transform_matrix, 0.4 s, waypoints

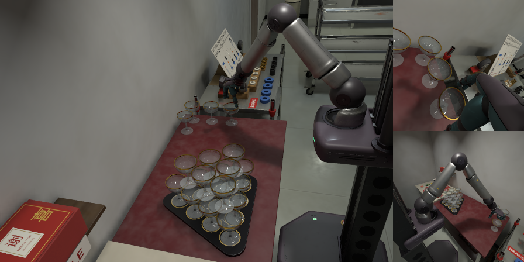R 544 -318 153, -1 0 -100, 64 -77 0, 94, tips 15 -8 124, 23 101 125, 6 102 125, -10 40 66, -21 39 60. Base. Camera 242 1113 960, 28 -78 -56, -96 -27 -9
matrix: 0.767 0.641 -0.005 0.544 0.641 -0.767 -0.001 -0.318 -0.004 -0.003 -1.000 0.153; gripper: 0.094; thumb: 0.015 -0.008 0.124; index: 0.023 0.101 0.125; middle: 0.006 0.102 0.125; ring: -0.010 0.040 0.066; little: -0.021 0.039 0.060
base: 0.000 0.000 0.000

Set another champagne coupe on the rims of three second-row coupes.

matrix: 0.774 0.633 -0.004 0.549 0.633 -0.774 0.001 -0.343 -0.003 -0.003 -1.000 0.134; gripper: 0.095; thumb: 0.015 -0.008 0.125; index: 0.024 0.102 0.126; little: -0.022 0.039 0.059
